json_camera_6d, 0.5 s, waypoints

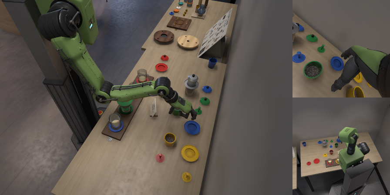R 180 86 972, 2 64 77, 97 19 -18, 96, tips 15 -11 123, 24 104 125, 7 104 125, -10 40 66. Base. Camera 900, 0 -64 -77
{"arm": {"position": [0.180, 0.086, 0.972], "rotation": [0.261, -0.743, 0.616, 0.965, 0.188, -0.182], "gripper": 0.096, "thumb": [0.015, -0.011, 0.123], "index": [0.024, 0.104, 0.125], "middle": [0.007, 0.104, 0.125], "ring": [-0.010, 0.040, 0.066]}, "base": [0.000, 0.000, 0.000]}

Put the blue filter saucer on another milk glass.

{"arm": {"position": [0.178, 0.085, 0.971], "rotation": [0.260, -0.745, 0.615, 0.965, 0.186, -0.183], "gripper": 0.096, "thumb": [0.015, -0.010, 0.124], "index": [0.024, 0.104, 0.125], "middle": [0.007, 0.104, 0.125], "ring": [-0.010, 0.040, 0.065]}, "base": [0.019, 0.000, -0.006]}
